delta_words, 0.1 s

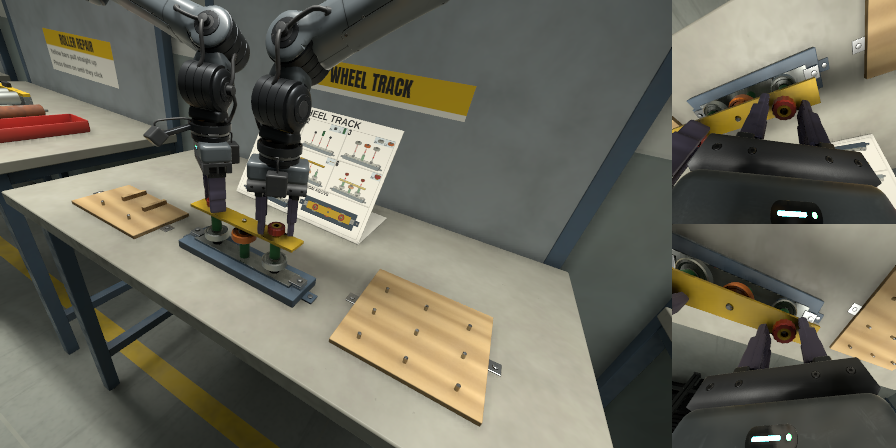R -68 287 472, 0 100 0, 100 0 8, 41. L -201 289 546, 0 100 0, -49 0 87, 41. Base. Camera 1255, 7 49 87, 99 -14 0

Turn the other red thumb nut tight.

R ccw 13 close 40 L right 0 ccw 15 close 40 B500500500
